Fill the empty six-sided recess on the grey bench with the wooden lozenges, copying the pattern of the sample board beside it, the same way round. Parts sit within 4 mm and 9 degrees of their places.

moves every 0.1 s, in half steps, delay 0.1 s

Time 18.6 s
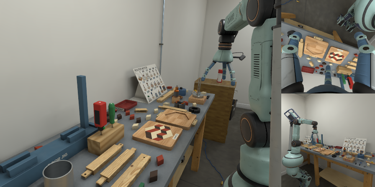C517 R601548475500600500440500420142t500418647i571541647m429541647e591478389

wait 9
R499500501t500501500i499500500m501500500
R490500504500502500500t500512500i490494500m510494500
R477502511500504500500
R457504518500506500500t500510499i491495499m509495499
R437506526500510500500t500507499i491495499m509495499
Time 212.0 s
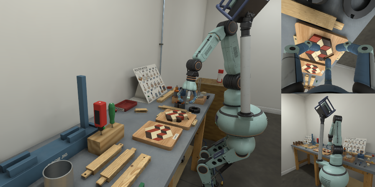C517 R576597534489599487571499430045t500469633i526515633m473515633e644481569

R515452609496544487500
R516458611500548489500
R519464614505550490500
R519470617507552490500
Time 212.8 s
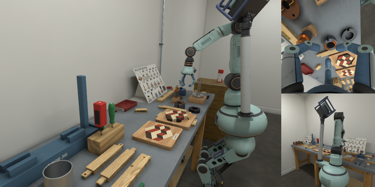C517 R585583583495600494506494400045t500469633i526515633m473515633e662478571

R522494622507542490500
R523502621507538493500
R526506621507534493500
R527510620506524495500
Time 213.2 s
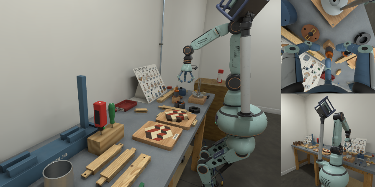C517 R591583612499600498475498403045t500469633i526515633m473515633e656478572

R527516623504514496500
R527522620
R529526618504502499500
R532532618
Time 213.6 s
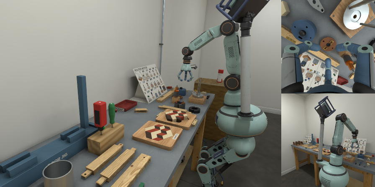C517 R597587638499600499471499404045t500469633i526515633m473515633e647481581

R530538614
R532546613
R531552608
R532560604
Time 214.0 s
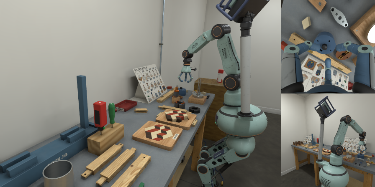C517 R603595659500600499471499404045t500469633i526515633m473515633e640487596

R534568597
R527570573
R520566547
R513554526
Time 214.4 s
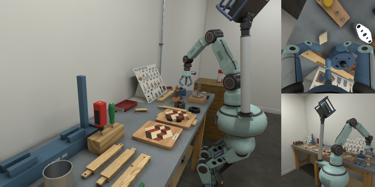C517 R609609675500600499471499404045t500469633i526515633m473515633e636495612

R508540512
R504528504
R501518501500500500500
R500508500
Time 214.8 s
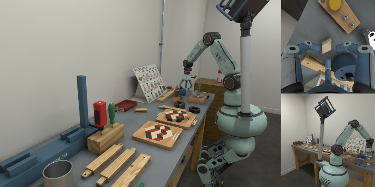C517 R610616677500600500471500404045t500469633i526515633m473515633e635498615

hold
hold
R501510501t500503500i495497500m505497500
R501520504
